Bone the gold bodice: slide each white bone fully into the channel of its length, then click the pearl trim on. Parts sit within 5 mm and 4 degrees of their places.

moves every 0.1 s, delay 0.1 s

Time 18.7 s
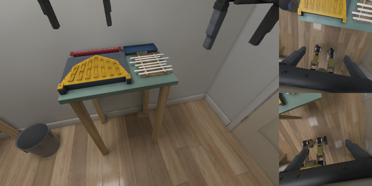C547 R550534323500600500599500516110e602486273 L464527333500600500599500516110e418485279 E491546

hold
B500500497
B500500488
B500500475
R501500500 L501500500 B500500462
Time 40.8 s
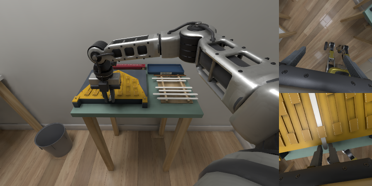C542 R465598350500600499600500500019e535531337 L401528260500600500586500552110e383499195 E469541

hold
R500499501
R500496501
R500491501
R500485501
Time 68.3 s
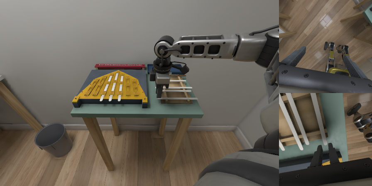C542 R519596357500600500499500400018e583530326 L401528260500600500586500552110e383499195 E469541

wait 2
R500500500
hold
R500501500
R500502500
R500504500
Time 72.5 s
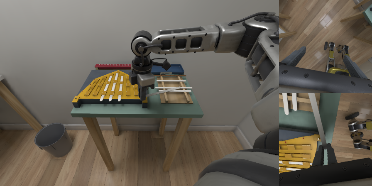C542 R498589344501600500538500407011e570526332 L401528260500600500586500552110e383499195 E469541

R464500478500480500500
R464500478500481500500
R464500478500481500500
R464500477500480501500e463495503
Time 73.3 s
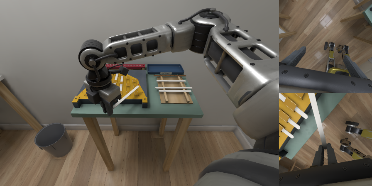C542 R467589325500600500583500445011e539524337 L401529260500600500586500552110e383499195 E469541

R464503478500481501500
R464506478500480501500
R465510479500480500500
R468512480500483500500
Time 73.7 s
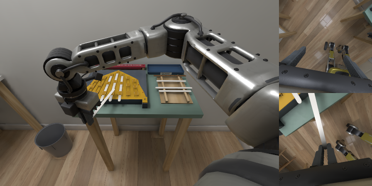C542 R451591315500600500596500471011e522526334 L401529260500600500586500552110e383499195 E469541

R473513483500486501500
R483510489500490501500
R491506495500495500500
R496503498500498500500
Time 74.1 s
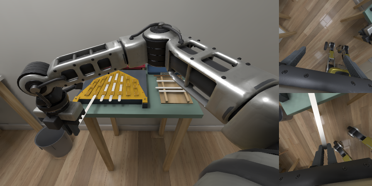C542 R441596309500600500599500490011e510530330 L401529260500600500586500552110e383499195 E469541

hold
hold
hold
R501501501
R501502502499500500500
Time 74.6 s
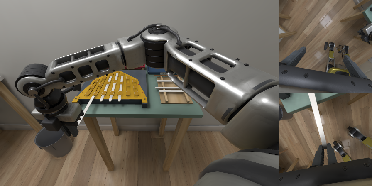C542 R441596309500600500600500491011e509530329 L401529260500600500586500552110e383499195 E469541

R501503502498500501500
R500504503498499501500
R500503505
R501502508
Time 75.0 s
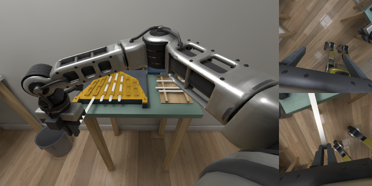C542 R441598310499600498600500491011e510531330 L401529260500600500586500552110e383499195 E469541

R502501515
R502500523
R503500534
R504500543
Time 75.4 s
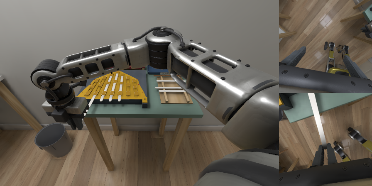C542 R442598318499600497600500492011e512532331 L401529260500600500586500552110e383499195 E469541

R505500549
R505500550500501500500
R504500547
R504500541
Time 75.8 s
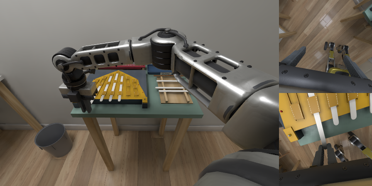C542 R444598338500600497600500491011e515533332 L401529260500600500586500552110e383499195 E469541

R503500529
R502500517
R500500508
R500500504
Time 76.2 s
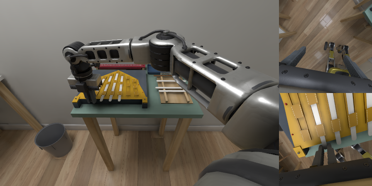C542 R445598349499600497600500491011e514534332 L401529260500600500586500552110e383499195 E469541

R500499502
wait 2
R500500501500500500510
R500500501500500500504
hold
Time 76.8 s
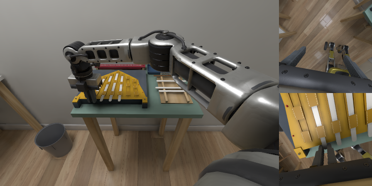C542 R445598350500600497600500491012e514534332 L401529260500600500586500552110e383499195 E469541

hold
R500498501
R500496501
R500491501
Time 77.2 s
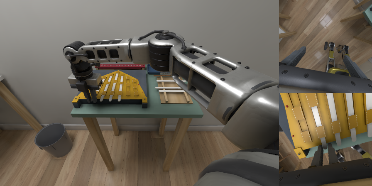C542 R445598350500600497600500491015e514534332 L401529260500600500586500552110e383499195 E469541

R500485501
R503485500500502500500
R508486502500505500500
R515490505500509500503
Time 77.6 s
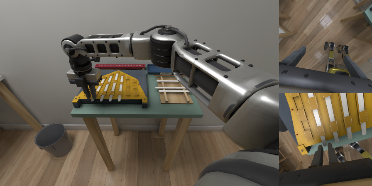C542 R446592350500600497599500489015e515532332 L401529260500600500586500552110e383499195 E469541

R523494509500513500500
R529497511500516500500
R532499512500518500500e532493507
R533500512500519500500e531493506
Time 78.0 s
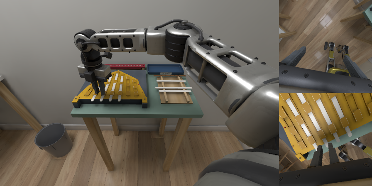C542 R456590354499600498595501469018e524530335 L401529260500600500586500552110e383499195 E469541

R533500513500520499500e531497504
R533500513500519499500
R533501512500519499500
R532500512500519500500
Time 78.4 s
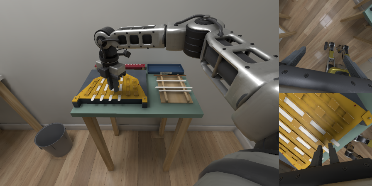C542 R470589360499600498582500443018e538527337 L401528260500600500586500552110e383499195 E469541

R533500513500519500500
R533500513501519499500
R533500512500519499500
R532500512500519499500
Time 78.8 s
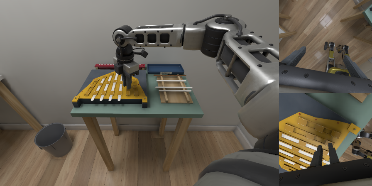C542 R484589365499600500563500422018e550527337 L401528260500600500586500552110e383499195 E469541

R533500512500519500500
R533500512500519500500
R533500512500519499500
R532500513500519499500
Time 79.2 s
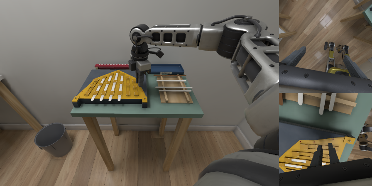C542 R499589370499600500538500407018e561528335 L401528260500600500586500552110e383499195 E469541

R533501513500519499500
R532504512500518499500e519499493
R529507510500517499500
R523510508500513500500
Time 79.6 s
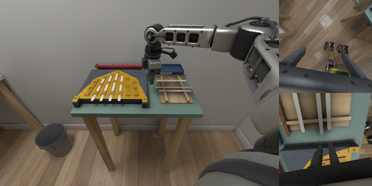C542 R512591375500600500511500401018e569528333 L401528260500600500586500552110e383499195 E469541

R515514506500509500500
R508513504500505500500
R503509501
R501504500
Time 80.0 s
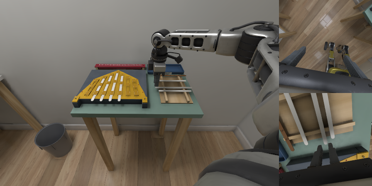C542 R518596377500600500499500400018e573530331 L401528260500600500586500552110e383499195 E469541

hold
hold
R500502500
R500503499
R500506499
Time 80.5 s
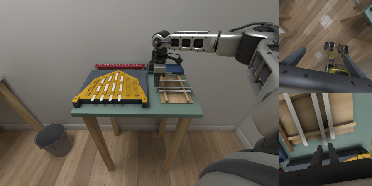C542 R518597377500600500499500400018e573530331 L401528260500600500586500552110e383499195 E469541

R500508499501500499500
R500510499
R500509500500500500500
R500507500
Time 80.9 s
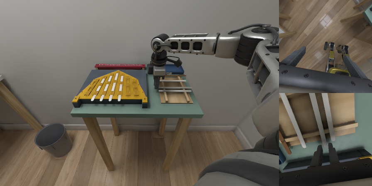C542 R518600377501600501499501400018e573531331 L401528260500600500586500552110e383499195 E469541

R500504500
hold
hold
R500500500500500500482
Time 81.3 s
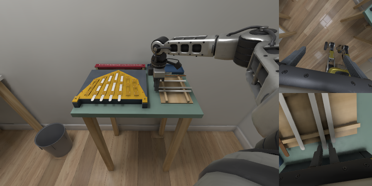C542 R518602377500600500499500400018e573532332 L401528260500600500586500552110e383499195 E469541

hold
hold
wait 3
R500497500
R500492500
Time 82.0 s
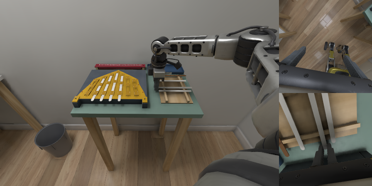C542 R518602377500600500499500400011e573532332 L401528260500600500586500552110e383499195 E469541

R500485500
R500480500
R500478500
R500479500
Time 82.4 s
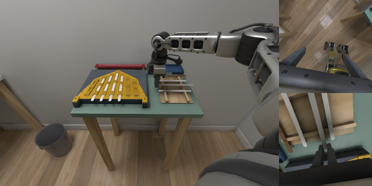C542 R518596377500600500499500400011e573531331 L401528260500600500586500552110e383499195 E469541

R500484500
R500490500
R500495500
hold
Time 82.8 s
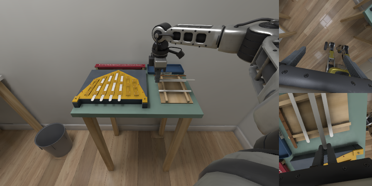C542 R518589377500600500499500400011e574528331 L401528260500600500586500552110e383499195 E469541

hold
hold
R499501497500498500500
R497501493500495500500
R494500487500491500500
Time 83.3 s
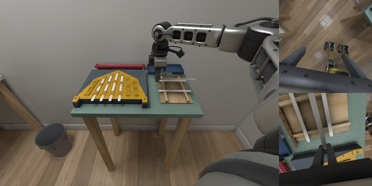C542 R518589377500600500500500400011e574528331 L401528260500600500586500552110e383499195 E469541

R491499481500487500500
R489499476500484500500
R489500474499482500500e503495498
R489500474499481500500e503495498
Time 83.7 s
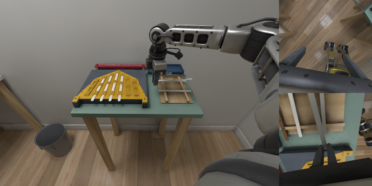C542 R515589369500600501518501402011e575528330 L401528260500600500586500552110e383499195 E469541

R488500473500481501500
R488500473500482500500
R488500473499482500500
R488500473499481500500
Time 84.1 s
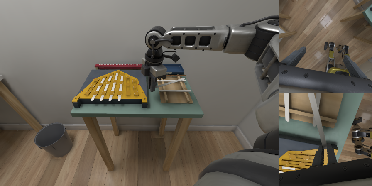C542 R510589358500600501545501411011e576527330 L401528260500600500586500552110e383499195 E469541

R488500473499481500500
R488500473500481500500
R488500473500482500500
R488500473499482500500
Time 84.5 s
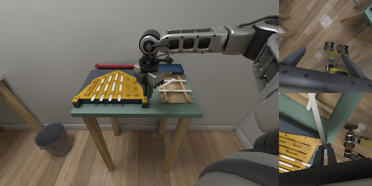C542 R504589346500600500568500427011e575527330 L401528260500600500586500552110e383499195 E469541

R488500473499481500500
R488501473500481500500
R488500473500482500500
R488500474499482500500
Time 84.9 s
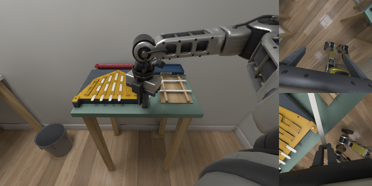C542 R499589334500600500586500448011e571527332 L401528260500600500586500552110e383499195 E469541

R488500474499481500500e487497505
R488502473500481501500e485495504
R488504473500482501500
R488507473499482500500
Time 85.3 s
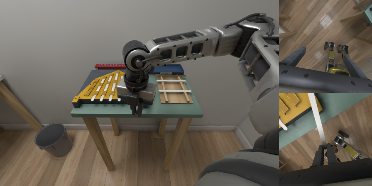C542 R494589323500600500597500474011e565525334 L401528260500600500586500552110e383499195 E469541

R489510474499482500500
R490512477500484500500
R492512482500487500500
R495509488500491500500
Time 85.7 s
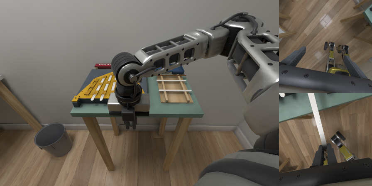C542 R489592312500600499600500499011e557526336 L401528260500600500586500552110e383499195 E469541

R497506494500496500500
hold
R499501499
hold
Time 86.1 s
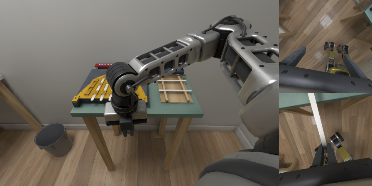C542 R488595308500600499600500508011e553528337 L401528260500600500586500552110e383499195 E469541

hold
R500501501
R500502502
R500503502499500500500
R500504503
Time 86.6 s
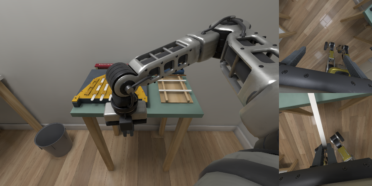C542 R488596309500600499600500508011e553528337 L401528260500600500586500552110e383499195 E469541

R500503505
R500502508
R499501515
R498500523
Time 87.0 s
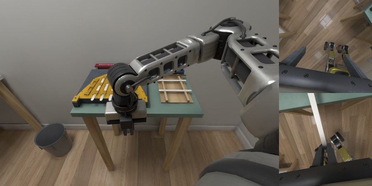C542 R488597311500600498600500508011e554529337 L401528260500600500586500552110e383499195 E469541

R497500534
R497500543
R496500549500499501500
R496500550e500498500
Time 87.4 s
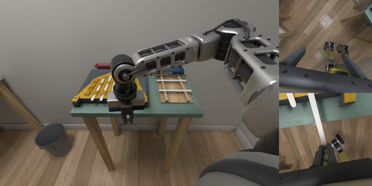C542 R487597325500600498600500508011e557529336 L401528260500600500586500552110e383499195 E469541

R496500547500500500500
R497500541
R498500529
R498499517
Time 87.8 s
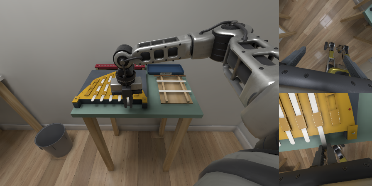C542 R485598344500600497600500508011e555530337 L401529260500600500586500552110e383499195 E469541

R499499508
R499500504
hold
hold
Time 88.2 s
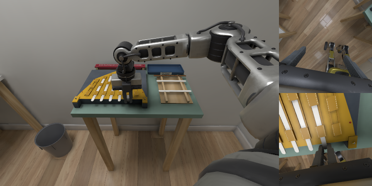C542 R485598349500600497600500508011e554531337 L401529260500600500586500552110e383499195 E469541

R500500501500500500510
R500500501500500500504
hold
hold
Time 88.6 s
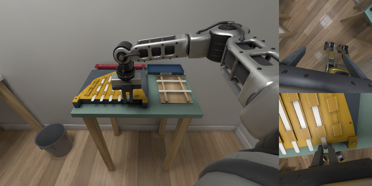C542 R484598349500600497600500508015e554531337 L401529260500600500586500552110e383499195 E469541

hold
R500497500
R500494500
R500489500
R501485500
R503484502500503500500
